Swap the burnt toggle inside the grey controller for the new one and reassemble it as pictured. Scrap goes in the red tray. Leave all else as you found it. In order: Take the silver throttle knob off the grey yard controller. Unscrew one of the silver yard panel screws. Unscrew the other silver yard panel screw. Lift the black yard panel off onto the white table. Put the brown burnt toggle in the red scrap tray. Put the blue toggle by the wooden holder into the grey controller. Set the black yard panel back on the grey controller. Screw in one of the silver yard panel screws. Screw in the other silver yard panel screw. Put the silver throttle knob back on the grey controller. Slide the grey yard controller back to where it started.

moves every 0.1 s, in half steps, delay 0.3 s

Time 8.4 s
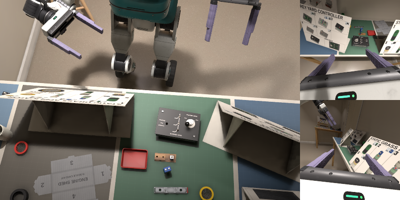C568 R444705390585515449449493414128e394751474 L565688379488573433401483499128e621667475

hold
R500494500 L500494500
R500482500e500482500 L500482500e500482500
R500466500e502464501 L500466500e500464500
R500454500e498454499 L500452500e501454498
R500450500e495454495 L500450500e502456494
R500452500e497456495 L500454500e501458496
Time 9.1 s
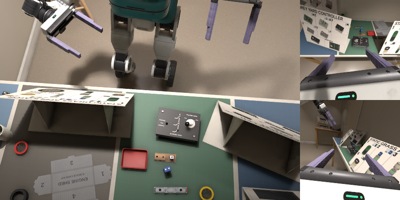C568 R444703389585515449449493414128e394750473 L565686379488573433402483499128e621666475

R500456500e500458500 L500458500e500458500
R500460500e501460502 L500460500e499458502
R500470500e506464508 L500470500e498460508
R500486500e506478508 L500486500e498474508
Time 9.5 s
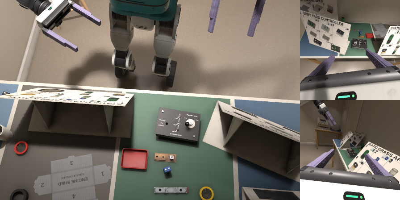C568 R444692389585515449449493414128e394740472 L565675379488573433401483499128e622656474

hold
hold
hold
hold
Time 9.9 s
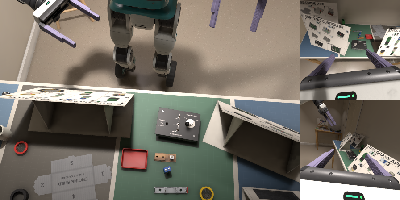C568 R444686390585515449449493414128e394732474 L565670379488573433401483499128e621648475

hold
R502498501
R508496500499498502500
R518494501498494506500e484490489
R527492501498490508500e473484484
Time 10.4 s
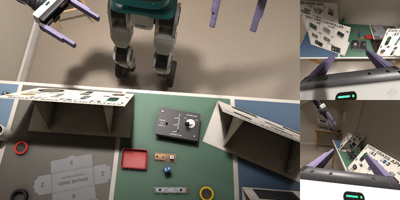C568 R444686390585515449449493414128e394733474 L565669379488573433401483499128e621648475

R534488504495488509500e466478480
R542490506497488512500e461472476
R547494511496486515500e456464473
R548498514497484518500e452456472
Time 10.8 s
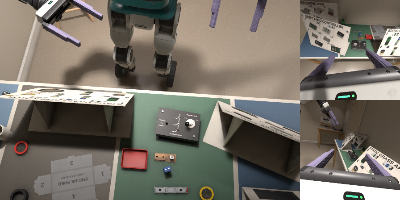C568 R448685390586517452453490412128e391730471 L565669379488573433401483499128e621648476

R547506518499484518500e448448472
R544516519500484521500e445442476
R538526521502486521500e443434480
R527536522506490523500e444428486
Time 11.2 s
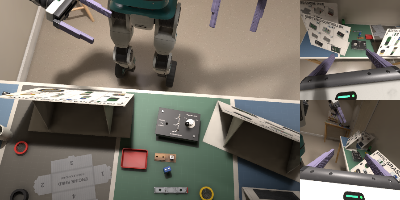C568 R459684392589527462466482408128e382723465 L565669379488573433401483499128e621648476

R515544521507492525500e444422492
R503550520508496523500e448418502
R489556518510502522500e450418515
R475556516513506520500e457420521
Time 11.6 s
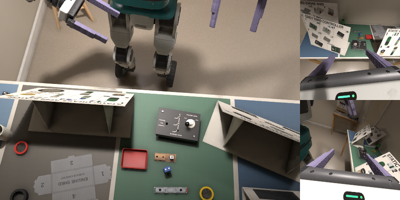C568 R467691397585543472478480404128e370709460 L565669379488573433401483499128e621648476

R461554512513508520500e464422525
R454552510514512516500e467426536
R448548508513516512500e476432541
R446542507514518510500e479440544
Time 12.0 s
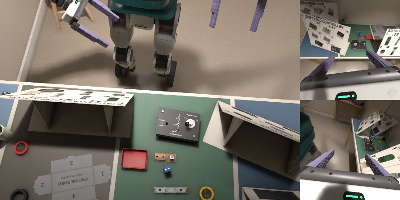C568 R463703400576559474479485403128e359691463 L565669379488573433401483499128e621648476

R444536507512520508500e484448548
R446530507511520505500e491458545
R450524507510520503500e493466546
R457518506508520502500e497472541
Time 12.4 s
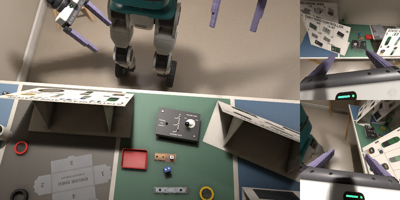C568 R452713402567568472469492405128e353676471 L565669379488573433401483499128e621648476

R463514504506516500500e498480535
R470512504504514499500e499486531
R476508504504512499500e501492525
R484504504502508499500e501494517
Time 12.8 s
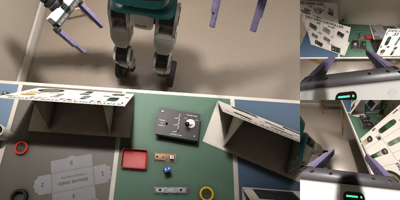C568 R442718403561572467455497411128e351668481 L565669379488573433401483499128e621648476

Re500496508
R498502499
hold
hold
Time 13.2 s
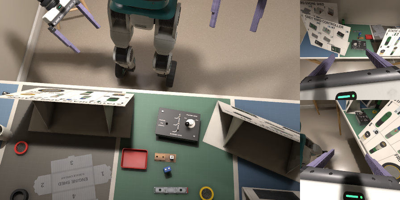C568 R437719404560572464448500414128e351666487 L565669379488573433401483499128e621648475

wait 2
L498496493498500501500
L496490484493498504500
L495484474490496507500
L493478465487496511500e505510483
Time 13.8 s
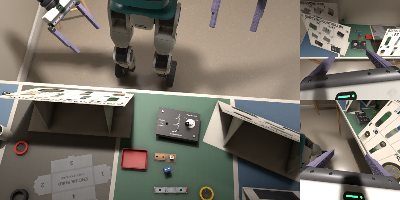C568 R437719404560572464448500414128e351666488 L565669379488573433402483499128e621648476

L490470455482496513500e507516477
R500500500 L485462450477494516500e507516477
L481454444474494519500e505512474
L475444441471498523500e506516473
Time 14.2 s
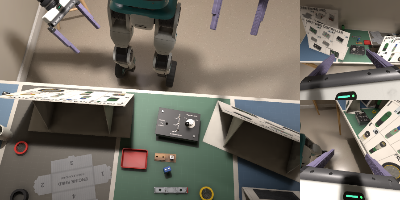C568 R437719404560572464448500414128e351666487 L564666374486567427403478498128e622649473

L470436439468500524500e506516466
L465428440465502527500e503516461
L464436446465504521500e503518461
L469456456467506505500e502514470
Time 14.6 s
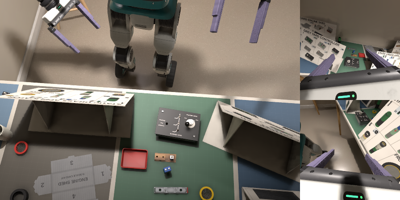C568 R437719404560572464448500414128e351666488 L560654360479547414408462502128e623652467

L471476463469508493500e501510475
L466484467470510489500
L456486473470514487500
L446492478469518485500
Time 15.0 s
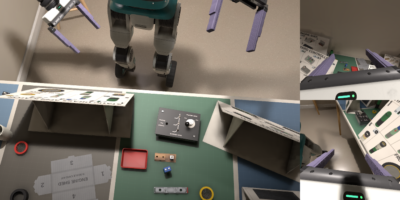C568 R437719404560572464448500414128e351666488 L553643350472525407412454514128e624656458

L435496488469520485500
L425500501469524485500
L418508512470528483500
L410516524471530479500
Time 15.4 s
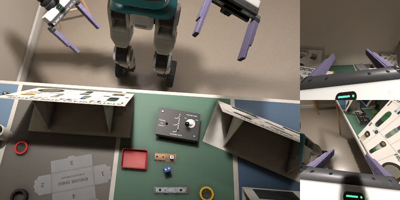C568 R437719404560572464448500414128e351666488 L544641344464507407411468532128e624658452

L402516538470536481500
L399514556473542486500
L400522573479548488500
L405536585484550483500
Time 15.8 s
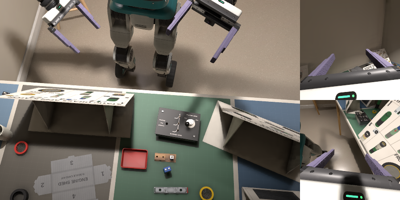C568 R437719404560572464448500414128e351666488 L526642346446493416417490555128e623660445

L397546599490558483500
L378546619502570486500
L378556629514574481500e464510415
L390578637520572468500e457508409
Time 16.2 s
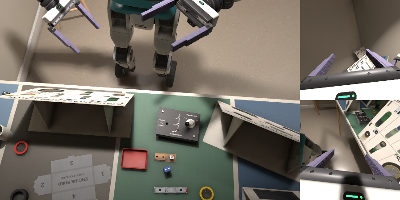C568 R437719404560572464448500414128e351666488 L501649363416489446445511583128e622663439

L422602621520560458500
L450612602516548451500
L472618582510538445500e448484429
L490620557505528439500e446484435
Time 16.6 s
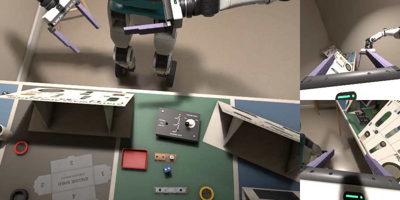C568 R437719404560572464448500414128e351666488 L476663391400509496496506600128e615666422

L507616535501518438500e444480442
L517606513496508441500
L526596497493502444500
L528580483490496449500e450470465
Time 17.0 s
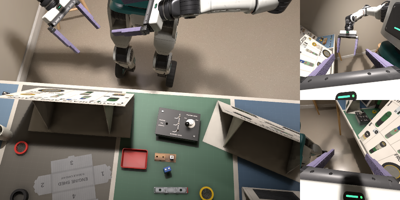C568 R437719404560572464448500414128e351666488 L471689407415548522522494597128e604663407

L531566473485494456500e458478471
L530552469484492462500e463480477
L526540468486490469500
L521530471486490475500
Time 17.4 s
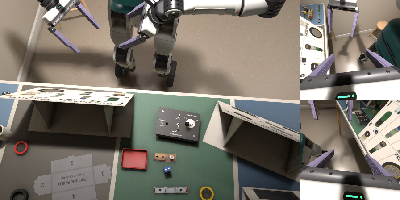C568 R437719404560572464448500414128e351666488 L476707406438575521520490597128e593657397

L515520475489492480500
L511512482491496487500
L507506490496498493500
L503502497
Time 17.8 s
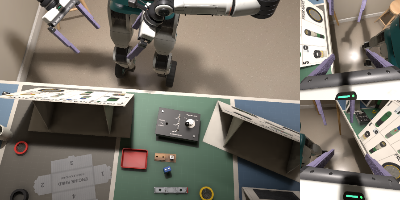C568 R437719404560572464448500414128e351666488 L482717398458591507511497599128e586653393

hold
hold
B500500502
B500500507
B500500514
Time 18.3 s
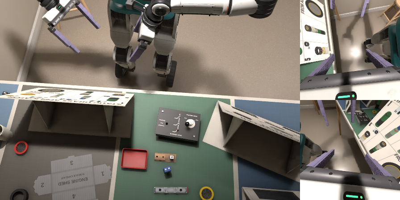C568 R437719404560572464448500414128e351666488 L483719397463593504510499600128e583651392

B500500522
B500500530
B500500537
B500500544
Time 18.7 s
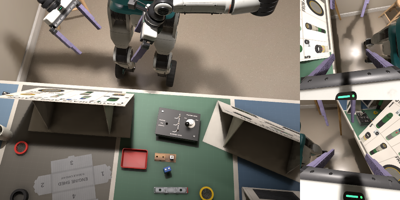C568 R439719402561572466451500413128e351666485 L486719396463593503507499600128e585651394

R501500498 L503500499498498499500 B500500550
B500500556
L502500501500500500500 B500500561
R502500501 B500500566
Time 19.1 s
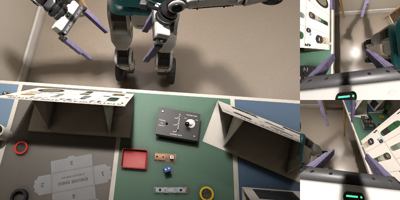C568 R448719398564572472460500408128e352666469 L494719396462593499497499600128e594651405

B500500571
B500500575
B500500577
B500500579
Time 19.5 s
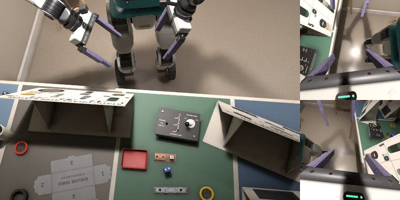C568 R467719390568572486480500402128e357666444 L513719399464593491475500597128e607651426

B500500582
B500500583
B500500583
B500500582
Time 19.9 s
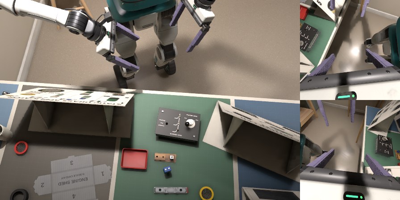C568 R490719388570572503504500400128e370666414 L532719407467593482453500588128e618651454

B500500581
B500500579
B500500577
B500500573
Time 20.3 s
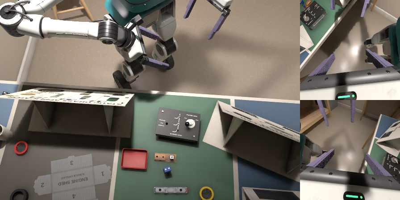C568 R514719391567572520529500404128e391666386 L550719420472593475432500573128e621651487

B500500569
B500500565
B500500560
B500500554
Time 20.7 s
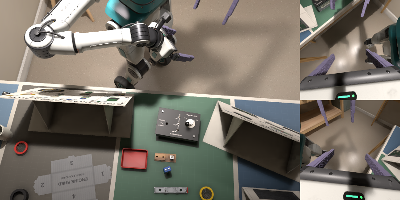C568 R532719397561572533548500412128e417666365 L562719434478593469419500558128e616651518

B500500548
L500500498 B500500542
B500500535
B500500527
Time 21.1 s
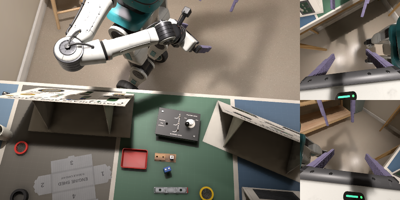C568 R549719408553572545565500424128e440666354 L570719449485593466409500540128e608651540

B500500520
R498500498 B500500512
B501500505
B508500501
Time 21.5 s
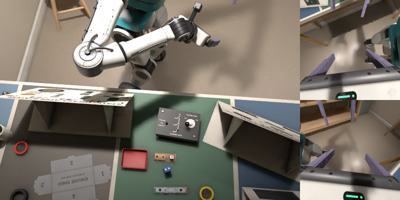C568 R556719414548572550572500430128e454666349 L574719457488593464405500531128e601651553

L500500498 B521500500
B536500500
B548500500
B555500500
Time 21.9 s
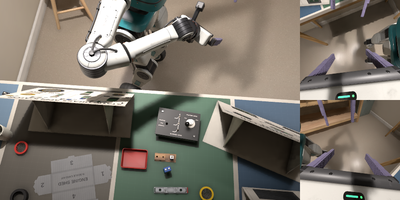C568 R558719414548572551573500431128e458666348 L575718458489593464405500530128e600651555

B558500500
B555500500
B548500500
B538500500
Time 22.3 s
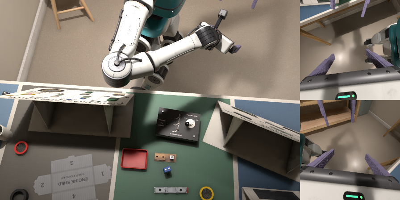C568 R579719405548572551573500431128e476666340 L595719449489593464405500530128e618651547

B525500500
hold
B501500497
B499500490
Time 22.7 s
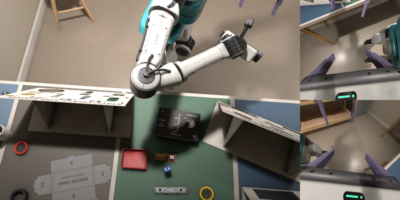C568 R597720397548572551573500431128e495666332 L614719441489593464405500530128e638651538

B501500483
B503500476
R500500498 B505500469
B506500462
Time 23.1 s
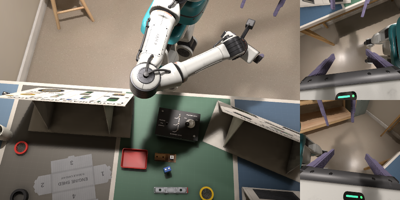C568 R596719396549572550571500430128e496666331 L614718439488593465405500532128e641651536

B506500455
L500500498 B507500449
R498500500500502500500 L498500498500502500500 B507500444
B507499439
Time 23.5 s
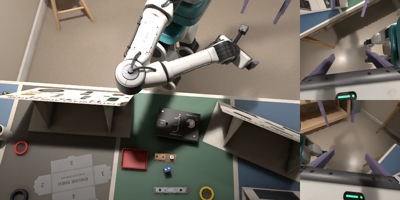C568 R591719388554572544564500423128e485666334 L613719430485593466409500541128e648651525

B508499434
B509499430
R500500500 B509500427
B509500423
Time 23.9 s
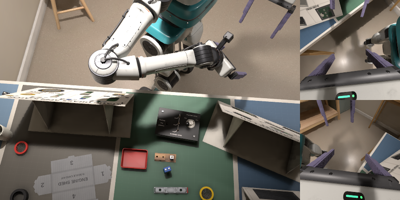C568 R581719379560572535551500414128e466666343 L609719416479593469417500555128e659651503

B510499420
B510499419
B510499418
B510499416
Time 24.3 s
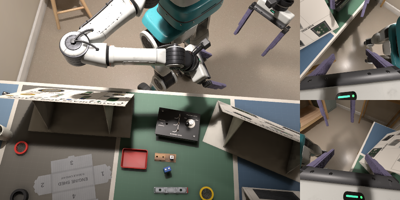C568 R563719368566572521530500405128e444666358 L599719398473593474431500572128e668651471

B510499416
B510499417
B510500418
B510500420
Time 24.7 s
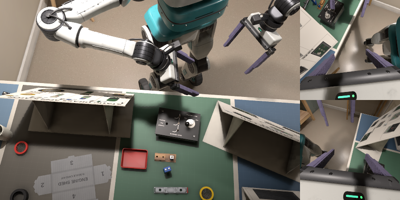C568 R539719360570572501502500400128e423666381 L581719379467593483454500589128e668651434

B510499423
B509499425
B508499429
B508500433
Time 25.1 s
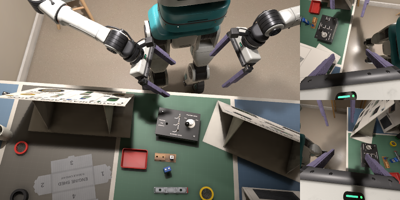C568 R516719359568572484478500403128e409666408 L562719367464593492477500597128e660651399

B508500438
B507500442
B506499448
B506500454
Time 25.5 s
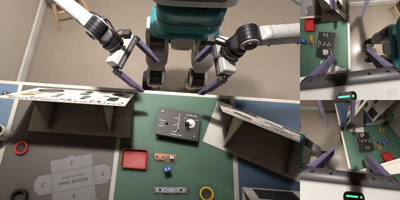C568 R499719363564572472460500409128e403666434 L546719362463593499496500600128e646651371

B505500460
L502500499 B504500467
B503500474
B503500481
